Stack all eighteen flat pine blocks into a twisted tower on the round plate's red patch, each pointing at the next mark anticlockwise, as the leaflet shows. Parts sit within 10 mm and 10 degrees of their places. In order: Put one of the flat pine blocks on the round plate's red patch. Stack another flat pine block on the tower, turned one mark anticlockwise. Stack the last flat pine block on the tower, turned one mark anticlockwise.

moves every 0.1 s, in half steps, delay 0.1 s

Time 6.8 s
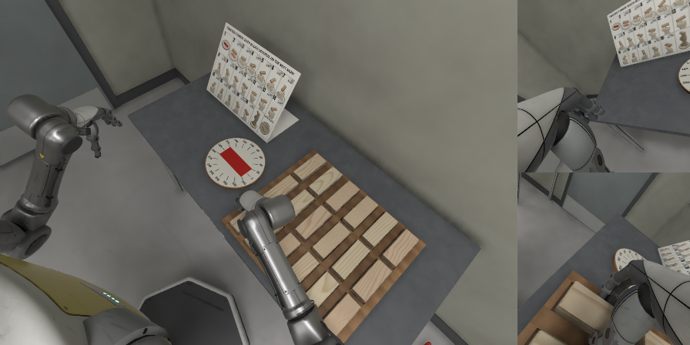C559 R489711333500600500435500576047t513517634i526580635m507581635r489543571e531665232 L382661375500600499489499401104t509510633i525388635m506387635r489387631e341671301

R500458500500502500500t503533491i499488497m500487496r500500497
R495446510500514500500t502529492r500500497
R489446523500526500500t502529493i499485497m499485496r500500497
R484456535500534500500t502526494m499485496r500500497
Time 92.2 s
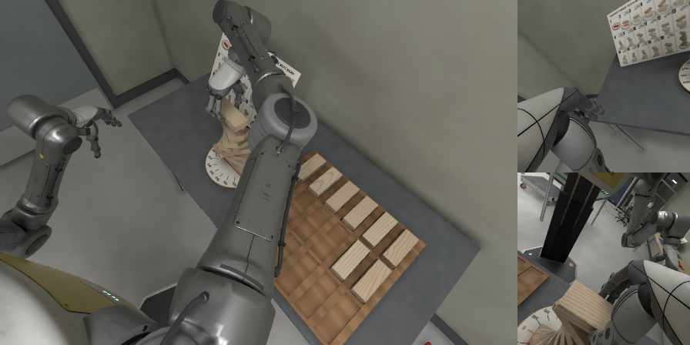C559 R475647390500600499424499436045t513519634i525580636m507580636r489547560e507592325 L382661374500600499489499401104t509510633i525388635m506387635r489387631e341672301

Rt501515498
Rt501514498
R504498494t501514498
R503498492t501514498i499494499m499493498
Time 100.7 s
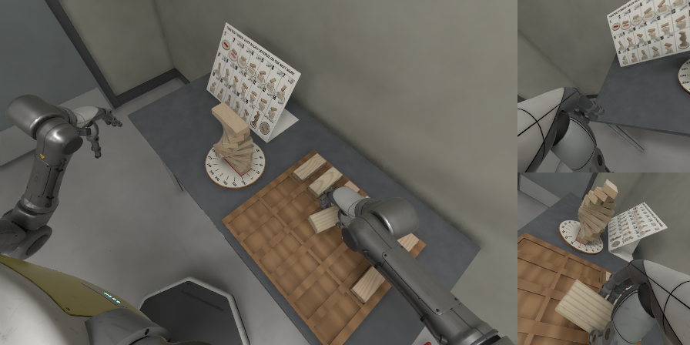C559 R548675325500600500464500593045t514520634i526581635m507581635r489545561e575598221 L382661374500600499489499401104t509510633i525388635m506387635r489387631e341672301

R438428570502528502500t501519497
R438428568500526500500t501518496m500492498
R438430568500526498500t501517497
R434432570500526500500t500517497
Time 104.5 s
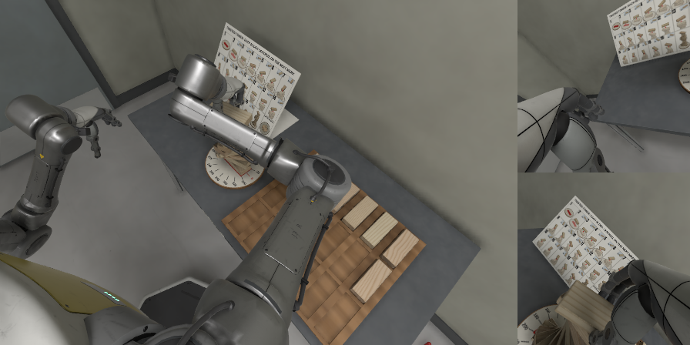C559 R475647390500600500550500587046t513518634i526581635m507581635r489547560e527617309 L382661374501600499489499401104t509510633i525388635m506387635r489387631e341672301

Ri500501500m500501500
Rt500500499i500501500m500501500
Rt500497500i500504500m500504500
Rt499493500i500507500m500507500r500498503
Rr500499505
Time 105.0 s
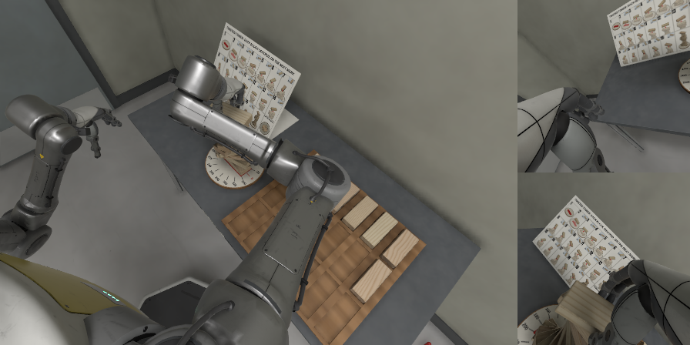C559 R475647390500600500550500587055t513515634i526586635m508587636r489546561e526617309 L382661374501600499489499401104t509510633i525388635m506387635r489387631e341672301

Rt499497500r500499506
Ri499501500m499501500r500499506
Rr500499505
Rr500498504
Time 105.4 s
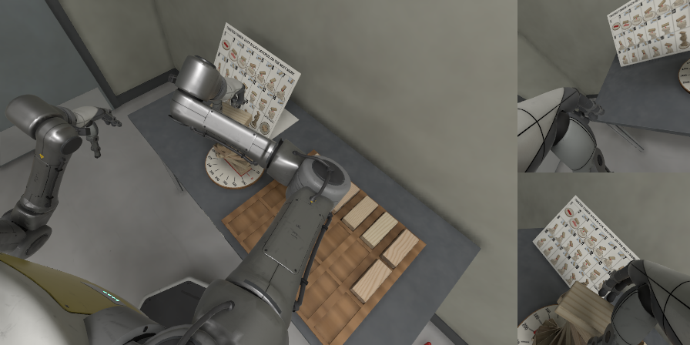C559 R475647390500600500550500587062t512511634i526589635m507590635r489545569e526617309 L382661374501600499489499401104t509510633i525388635m506387635r489387631e341672301

R502486496
R502464496
R527450486500496500500
R564450470500488500500e564472470
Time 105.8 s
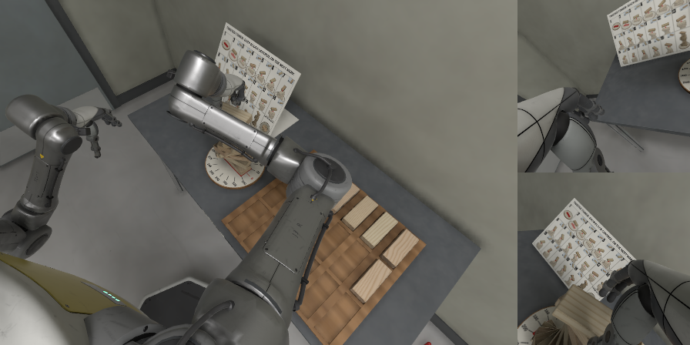C559 R476642390500600500549500587062t512511634i525589635m507590635r489543571e528615309 L382661375501600499489499401104t509510633i525388635m506387635r489387631e341672301

R593466454500480500500
R603486444500476500500
R600506436498476500500
R594520434498476500500
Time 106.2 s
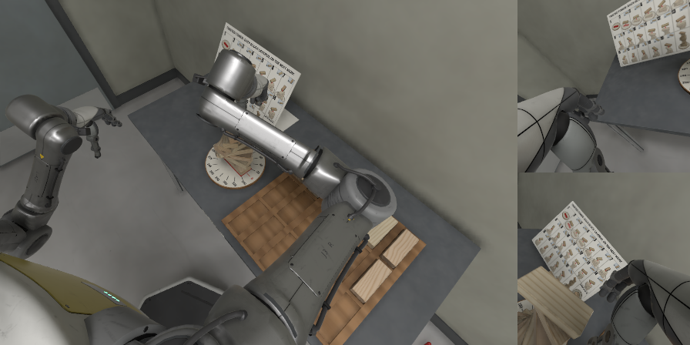C559 R496638379500600500535500594062t512512634i525589635m507590635r489543571e548613294 L382661374501600499489499401104t509510633i525388635m506387635r489387631e341672301

R590532432498476500500e581504391
R586540431500474502500e573502385
R584544429500474502500e565498382
R580548427500476500500
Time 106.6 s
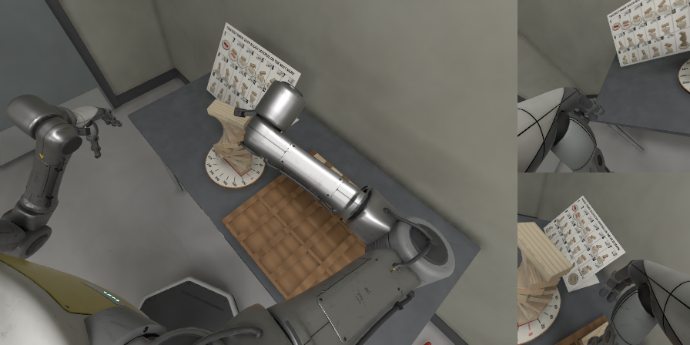C559 R514646365500600500517500599062t512512634i525589635m507590635r489543571e563613270 L382661374501600499489499401104t509510633i525388635m506387635r489387631e341672301

R578552427500476500500
R574554427498476500500
R572554427498476500500
R572554427500476502500
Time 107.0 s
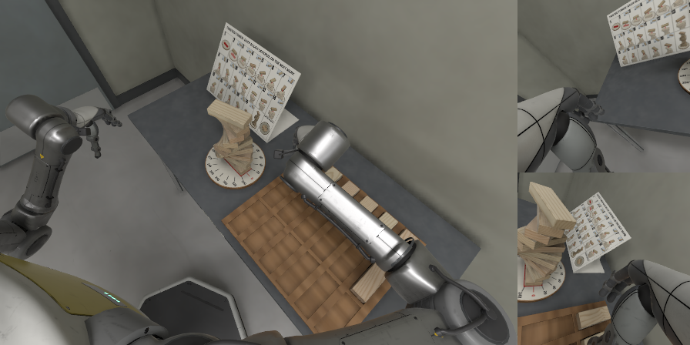C559 R530657350500600500499500600062t512512634i525589635m507590635r489543571e571611245 L382661374501600499489499401104t509510633i525388635m506387635r489387631e341672301

R572556425500476502500
R569558424500476500500
R567556424500476500500
R563556424500476500500
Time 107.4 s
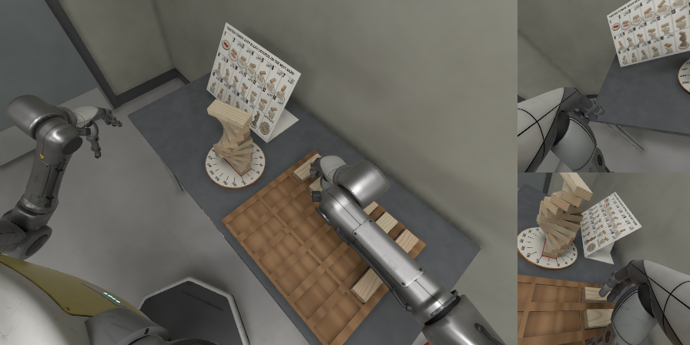C559 R545669334500600500481500598062t512512634i525589635m507590635r489543571e574603226 L382661374501600499489499401104t509510633i525388635m506387635r489387631e341672301

R563556422498476500500
R563556420498476500500
R563554420500476500500
R563552418500476500500
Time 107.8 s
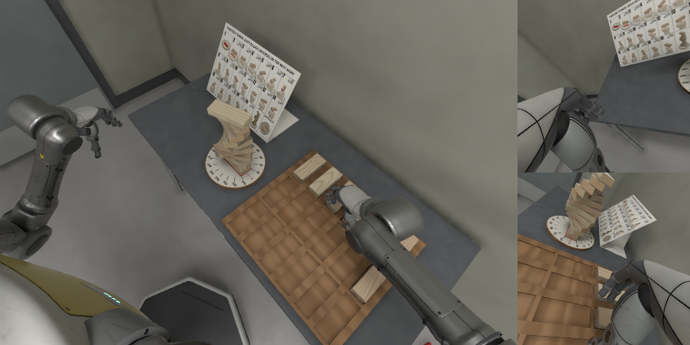C559 R558682318500600500464500593062t512512634i525589635m507590635r489543571e575592216 L382661374500600499489499401104t509510633i525388635m506387635r489387631e341672301

R563550418498476500500
R561550416498476500500
R557550414498474500500
R555546412498474500500
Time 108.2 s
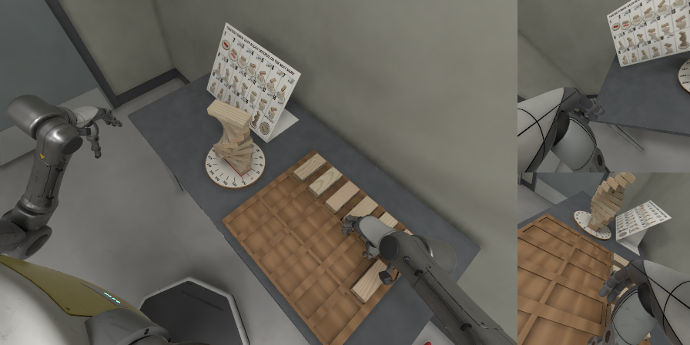C559 R572693300500600500448500586062t512512634i525589635m507590635r489543571e574589212 L382661374500600499489499401104t509510633i525388635m506387635r489387631e341672301

R551540419498476500500
R545536425498478500500
R534528440498484500500
R523518456498490500500
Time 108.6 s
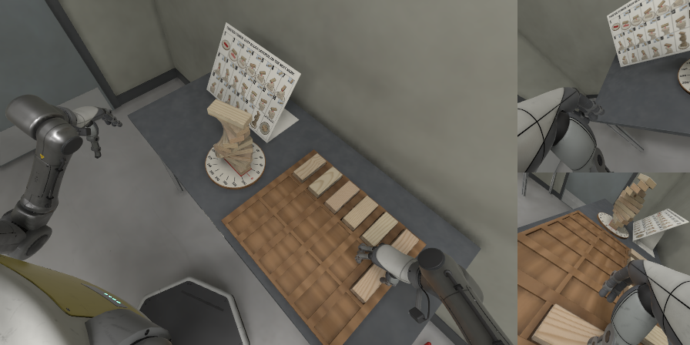C559 R582701285500600500436500577062t512512634i525589635m507590635r489543571e573594207 L382661374500600499489499401104t509510633i525388635m506387635r489387631e341672301

R510508475498494500500
R503502490
hold
hold
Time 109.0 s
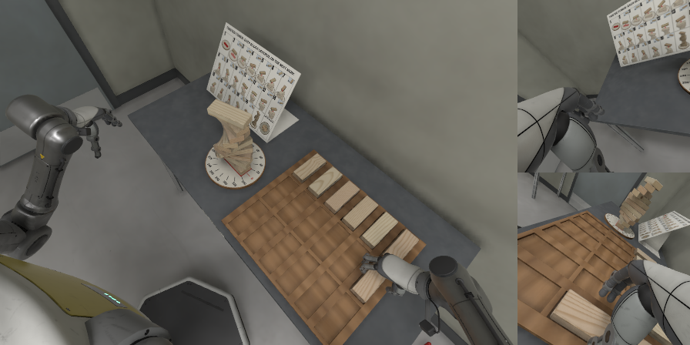C559 R583702281500600500435500576062t512512634i525589635m507590635r489543571e572595206 L382661374500600499489499401104t509510633i525388635m506387635r489387631e341672301

hold
hold
R496496500
R494496500
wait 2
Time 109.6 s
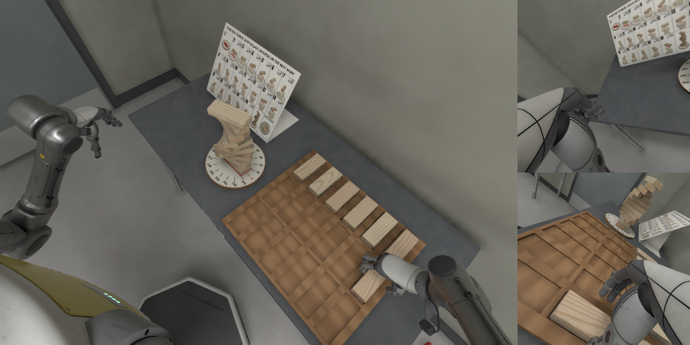C559 R583702282500600499434500576062t512512634i525589635m507590635r489543571e572595206 L382661374500600499489499401104t509510633i525388635m506387635r489387631e341672301

R498500500
R498512500
R498526500t500502500i500498500m500498500
R498534500t501506500i500495500m500495500
R498534500t501509500i500492500m500491500e499530514
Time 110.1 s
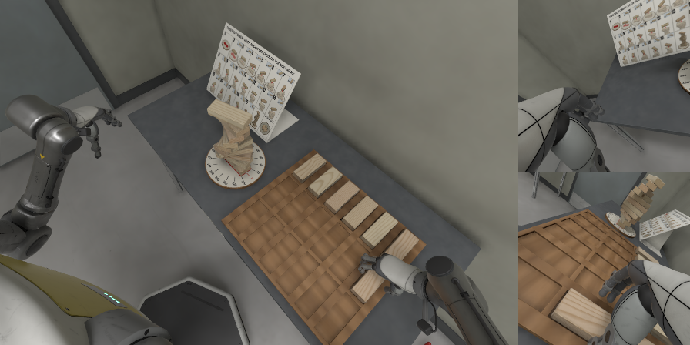C559 R583706282499600500434500576060t512512634i525588635m507589635r489543571e572600207 L382661374500600499489499401104t509510633i525388635m506387635r489387631e341672301

R498526500t501505500i500495500m500495500e499522512
R498516500t501504500i500495500m500495500e498516508
Rt500504500i500498500e498508502
R498498498t501516498i500492499m500492498r500501498
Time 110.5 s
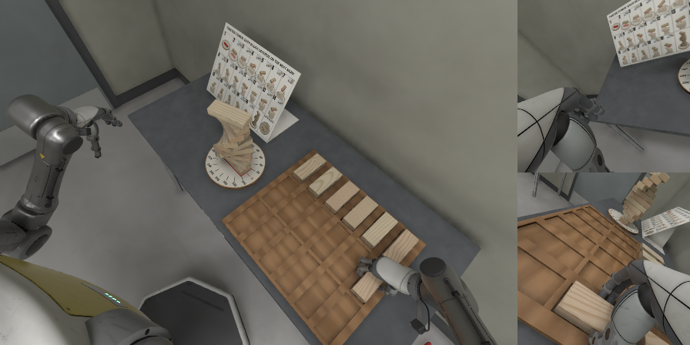C559 R583711282499600499435500576048t513518634i525582636m507582636r489543571e572603209 L382661374500600499489499401104t509510633i525388635m506387635r489387631e341671301

R498478498t502528494i499487498m500487496r500500497
R496456502t502530492i499486497m500486495r500500497
R485428521502504500500t502529493i498484497m499484496r500500497
R471412542500510500500t502526494i498486497m499485496r500500497
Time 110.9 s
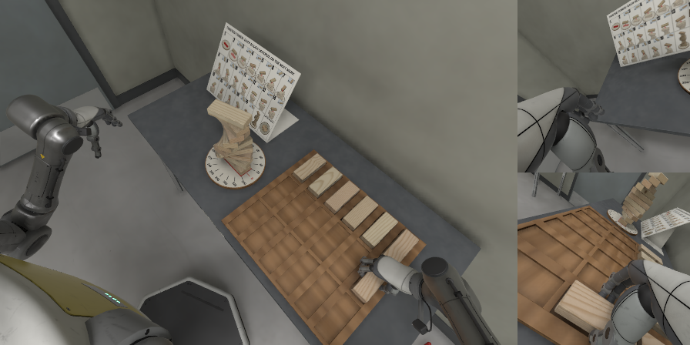C559 R583706283500600500435500576044t514521634i526581635m507581635r489543568e572596207 L382661374500600499489499401104t509510633i525388635m506387635r489387631e341671301

R461410557500514500500t502524495i499487498m499487497r500500497e509434511
R452416561500516500500t501521495i499489498m500489497r500501497
R448422565500516500500t501518496i499491498m500490497r500501497
R444424566502516500500t501516497i499492499m500491498r500501497
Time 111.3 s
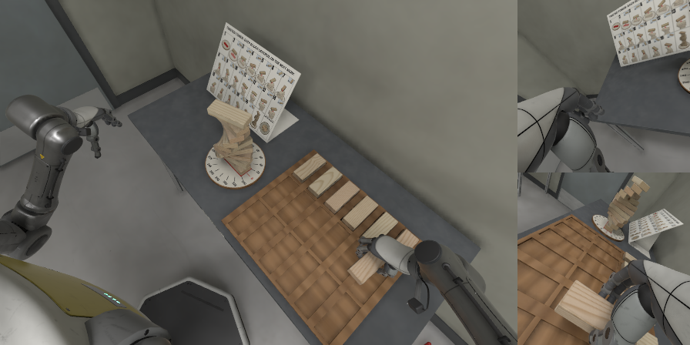C559 R575688295500600499443501582045t514520634i525581635m507581636r489544564e574583209 L382661374500600499490499401104t509510633i525388635m506387635r489387631e341672301

R442428568502518502500t501515498m500492498
R440428568502518502500t501516497r500501498
R438430570500516500500t501516498
R436432570500516500500t501516498r500502499
